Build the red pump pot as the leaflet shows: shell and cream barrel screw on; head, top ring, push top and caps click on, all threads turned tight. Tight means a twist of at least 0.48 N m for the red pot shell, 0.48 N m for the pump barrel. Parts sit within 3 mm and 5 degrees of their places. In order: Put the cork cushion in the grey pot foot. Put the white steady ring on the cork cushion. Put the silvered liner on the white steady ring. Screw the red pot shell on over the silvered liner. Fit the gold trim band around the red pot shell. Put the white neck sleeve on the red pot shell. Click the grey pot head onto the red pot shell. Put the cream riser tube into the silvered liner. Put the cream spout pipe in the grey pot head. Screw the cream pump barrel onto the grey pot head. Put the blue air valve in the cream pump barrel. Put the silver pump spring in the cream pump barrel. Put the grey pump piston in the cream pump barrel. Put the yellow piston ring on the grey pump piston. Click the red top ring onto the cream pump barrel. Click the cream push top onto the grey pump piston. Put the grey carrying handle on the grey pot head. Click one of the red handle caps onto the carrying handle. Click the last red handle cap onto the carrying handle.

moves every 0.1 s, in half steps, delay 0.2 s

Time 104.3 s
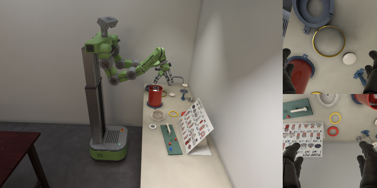C529 R566664616541591496505502600126t518426647i518574647m482574647r482426647e482657624 L566727729500600500592500539126t518589637i518411637m482411637r482589637e489675729

L497578497
L497590497
L497588497
L499570499
L499548499
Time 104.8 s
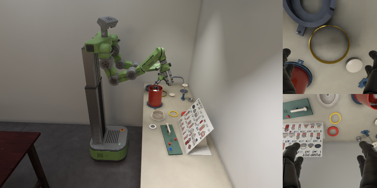C529 R566664616541591496505502600126t518426647i518574647m482574647r482426647e482657624 L566746729500600500592500539126t518589637i518411637m482411637r482589637e489683729

L499526499
hold
hold
hold
L494516500
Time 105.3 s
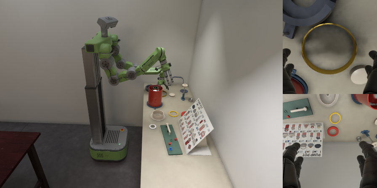C529 R566664616541591496505502600126t518426647i518574647m482574647r482426647e482657624 L566755728500600500592500539126t518589637i518411637m482411637r482589637e489685728

L493536502
L494544500501498501500
L497538500
L497524500500500500500
hold
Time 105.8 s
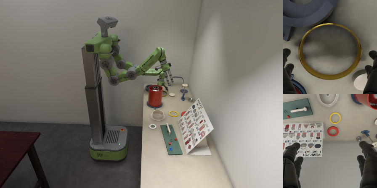C529 R566664616541591496505502600126t518426647i518574647m482574647r482426647e482657624 L566762729499600500592500540126t518589637i518411637m482411637r482589637e490687728

L497498500
Lt500497502i500502502m500502502r500497502
Lt500495504i500505504m500505504r500494504
hold
Lt500496503i500506504m500506504r500495503
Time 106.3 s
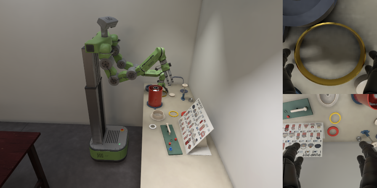C529 R566664616541591496505502600126t518426647i518574647m482574647r482426647e482657624 L566765729500600500592500540126t518588638i518411637m482411637r482588637e489688728

Lt500496503i500506504m500506504r500496503
Lt500496503i500506504m500506504r500496503
Lt500496503i500506504m500503502r500496503
Lt500498500i500505502m500506502
Lt500493502i500513504m500514505r500488504
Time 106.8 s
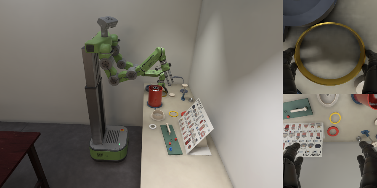C529 R566664616541591496505502600126t518426647i518574647m482574647r482426647e482657624 L566764728500600500592500540126t518583642i518418642m482417642r482583642e489688728

Lt500487505i500521507m500522508r500480507
Lt500485505i500522507m500523507r500477507
Lm500522507
Lt500486505
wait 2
L497480500
L497458500
L499440499
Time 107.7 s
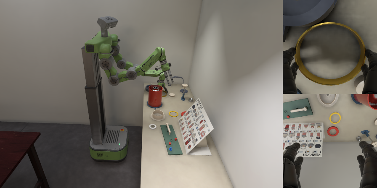C529 R566664616541591496505502600126t518426647i518574647m482574647r482426647e482657624 L565764728499600500592501540126t519581642i518420643m482420643r482581642e489687728

L497432497
L497422492500502500500
L495412485500504500500
L495402479
L495396476500504503500
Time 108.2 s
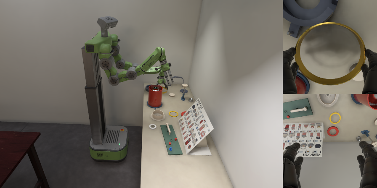C529 R566664616541591496505502600126t518426647i518574647m482574647r482426647e482657624 L565748727501600500592499539126t519581642i518420643m482420643r482581642e487684728

L494394475500506503500
L492396470500508503500
L490400461499508501500
L486408448500510500500
L477436428501516501500
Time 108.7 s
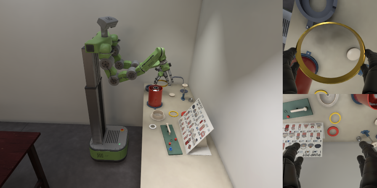C529 R566664616541591496505502600126t518426647i518574647m482574647r482426647e482657624 L564722721500600500594500534126t519581642i518420643m482420643r482580642e488672725

L469464413500520503500
L462486403500522503500
L458494402499522501500
L454498404499522501500
L454498406500522500500t498486505i501521507m501520507r501479507
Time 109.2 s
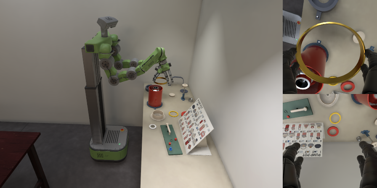C529 R566664616541591496505502600126t518426647i518574647m482574647r482426647e482657624 L557710700500600501598500519126t519581642i518420643m482420643r482580642e483668715

L452498411500522500500
L454498418499520501500
L462500436499514501500
L475500457499510501500
L487498479
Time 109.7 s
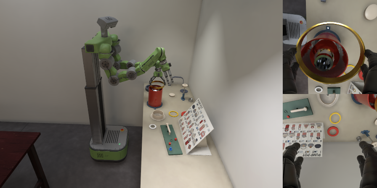C529 R566664616541591496505502600126t518426647i518574647m482574647r482426647e482657624 L546710677500600501600500501126t518581642i518420643m482420643r482580642e477668707

Le496484499
hold
hold
R490498513500486500500t500503500i500497500m500497500r500503500 L499512504497500500500
R485498524500472500500t500505500i500495500m500495500r500505500 L499524504496500502500e503512506
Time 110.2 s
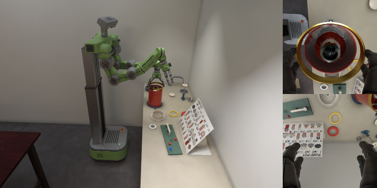C529 R566664616541591496505502600126t518426647i518574647m482574647r482426647e482657624 L543710672499600501600501497126t518581642i518420643m482420643r482580642e477667706

R477498536501454501500 L497528506e503514503
R471500545501442501500t500504501i500494502m500494502r500506502 L497522503499500501500e503512503
R469504550500436503500t500516503i500476504m500476504r500524504e490498499 L497520503e501512501
R467512552500436503500t500502501i500496501m500496501r500504501 L499518501
R467534549500434503500t500510502i500482502m500482502r500518502 L499516501
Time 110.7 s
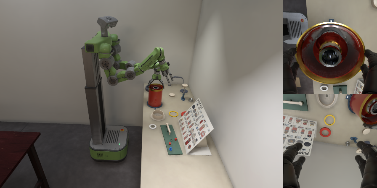C529 R561664624539591511470502595119t518432647i518567648m482567648r482433648e478656624 L543716673498600499600502497126t518581642i518420643m482420643r482580642e477671707

R466562548501434501500t500492498i500513497m500513497r500487497 L499514501
R467584543501440501500t500494498i500511497m500511497r500489497 L496510502
R470596538500444503500
R473602535499448501500
R473606532499452501500
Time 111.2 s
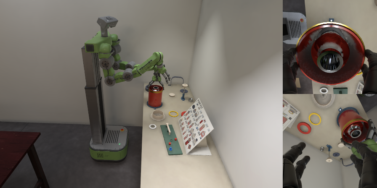C529 R553678637526592529423501564115t518434648i518564648m482564648r482436648e472664625 L543719673498600499600502498126t518581642i518420643m482420643r482580642e476673707

R473606532500454500500
R474604533500454500500
R475602532499454501500
R475596529499458501500
R481574523500468500500
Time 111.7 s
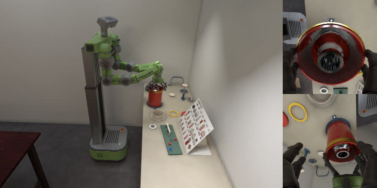C529 R546706645510593537403501525120t518432647i518568647m482568647r482432647e468676627 L543719673498600499600502497126t518581642i518420643m482420643r482580642e476673707

R485550516500478500500
R490524507500488500500
hold
hold
Lt499485506i501520507m501520507r501480507
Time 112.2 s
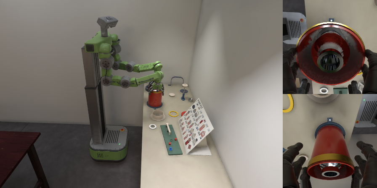C529 R543721649501593538400500503120t518432647i518568647m482568647r482432647e467680629 L543719673498600499600502497126t518581642i518420643m482420643r482580642e476673707

R499498501
hold
L499498501i501521507m501520507r501480507
R499496501 L500498503
hold
R499498501
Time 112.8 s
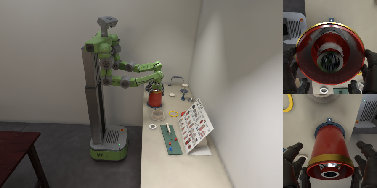C529 R543721649501593538400500503120t518432647i518568647m482568647r482432647e467680629 L543719673498600499600502497126t518580643i518420643m482420643r482580643e476673707

hold
Lt499486505i501522507m501521507r501481506
R497500506
R499500513
R498500517
R498498517
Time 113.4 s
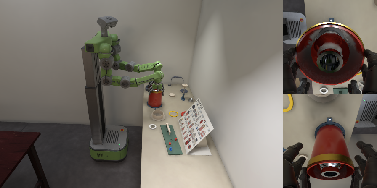C529 R543721650501593538400500503120t518432647i518568647m482568647r482432647e467680629 L544719673498600499600502497126t518580643i518420643m482420643r482580643e476673707

R498500514
hold
hold
hold
Rt500507500i500495500m500495500r500505500
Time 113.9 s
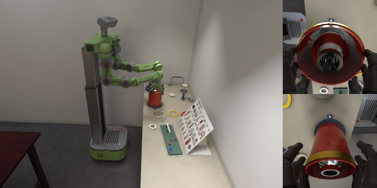C529 R543721653501593538400500503120t518432647i518568647m482568647r482432647e467681630 L544719673498600499600502497126t518580643i518420643m482420643r482580643e476673707

Rt500512500i500489500m500489500r500511500
Rt500512500i500489500m500489500r500511500
Rt500508500i500490500m500490500r500510500
Rt500504500i500496500m500496500r500504500
Rt500498500i500499500m500499500r500501500
Rt500496501i500495501m500493501r500507501 Li501523507m501521507r501482506
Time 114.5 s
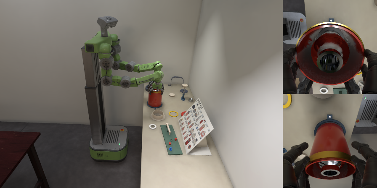C529 R543721653501593538400500503093t518446647i518555647m482557647r482443647e467681630 L544719673498600499600502497126t518580643i518420643m482419643r482580643e476673707

Rt500501501i500487501m500485501r500515501
Rt500509501i500479500m500477500r500523500
Rt500510501m500478500r500523500
Li501522507m501521507r501482506
Rt500497498i500516499m500501499r500499499
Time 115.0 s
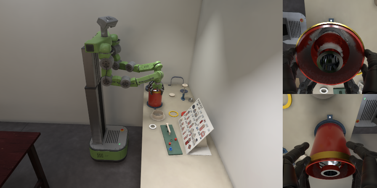C529 R543721652501593538400500503071t518450648i518537647m482552647r482448647e467681630 L544719673498600499600502497126t519580643i518420643m482420643r482580643e476673707

Rt500495498m500504499r500496499
Rm500505499r500495499 Li501522507m501521507r501482506
Rr500496500 Lt499493502i501511504m501511504r501491503
Ri500502500 L497498500t500501500i500500501m500500501r500500501
Lt500501499i500499499m500499499r500501499
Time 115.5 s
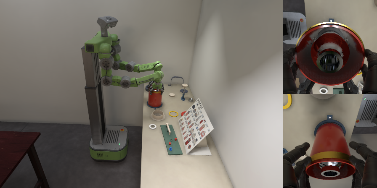C529 R543721653501593538400500503089t518447647i518553646m482555646r482445646e467681630 L544719673498600499600502498126t519580643i518419643m482419643r482580643e476673707

Rr500501500 Lt500501499i500498499m500498499r500501499
Rm500499501 Lt500502498i500498498m500498498r500502498
Rr500502501 Lt500503498i500497498m500497498r500503498
Rm500498501r500503501 Lt500509494i500492494m500492494r500509494
Rm500497501 Lt500509494i500492494m500492494r500509494
Rr500504500
Rm500496500r500504500
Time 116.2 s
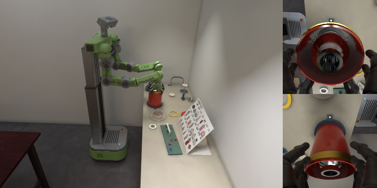C529 R543721653501593538400500503090t518447647i518553647m482555647r482444647e467681630 L544719673498600499600502497126t519587638i518413639m482413639r482586639e476673707

Rr500505500
Rm500496500 Lm500499499
R497508503m500495500
R497524503r500506500
R496540504 L497492503
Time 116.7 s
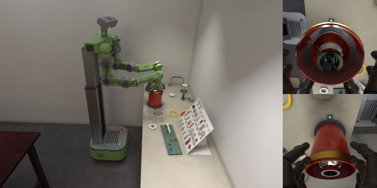C529 R543721653501593538400500503090t518447647i518553647m482555646r482445646e467681630 L544719673498600499600502497126t519592635i518409635m482408635r482591635e476673707

R499546504m500495501r500506501 L499478501
R499550504m500494501r500507501 L499464501
R499552504 L497458503
R496552504r500507501 L497458503
R496550504m500493501 L497464503
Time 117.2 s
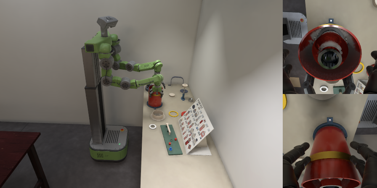C529 R543732653501593538400500503090t518447647i518553647m482555646r482445646e466686630 L544715673498600499600502497126t519592635i518409635m482408635r482592635e477669707

R496552504r500508501 L499474501
R499552504m500492501
R499552504r500509501
R499550504m500492500
R496552504r500509501 L497498503
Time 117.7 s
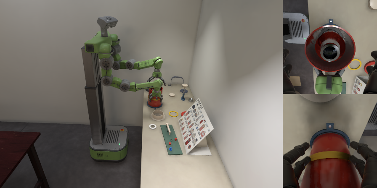C529 R543745653501593538400499503090t518447647i518553647m482554647r482445646e465691630 L544708673498600499600502497126t519592635i518409635m482408635r482592635e477666706

R496552504e499528501 Le503498500
R499548504m500491501r500510501
R499536504
R499526504r500511501
R496526504
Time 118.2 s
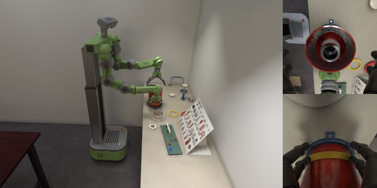C529 R543758653501593538400499503090t518447647i518553647m482554646r482445647e465696630 L544708673498600499600502497126t519592635i518409635m482408635r482592635e477665706

R497518506t500493500i500506500m500498501r500504501
Rt500488500i500512500m500506502r500496502
Rm500508502r500493502
Rm500509501r500492501
R499500501499500499500m500506499r500493500
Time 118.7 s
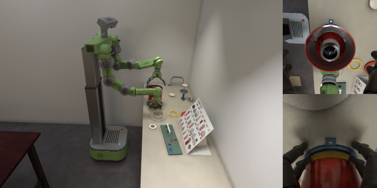C529 R543763653501593538400500503106t518439647i518561647m482557648r482444648e465700630 L544708673498600499600502497126t519592635i518409635m482408635r482592635e477665706

Rr500495499
Rr500497498
Rm500501499
R498492496
R498480490
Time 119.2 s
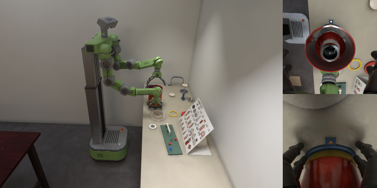C529 R543763653501593537400500503113t518435647i518565647m482565647r482436647e465700630 L544708673498600499600502497126t519592635i518409635m482408635r482592635e477665706

R498472484
R498472484
R497480489
hold
hold
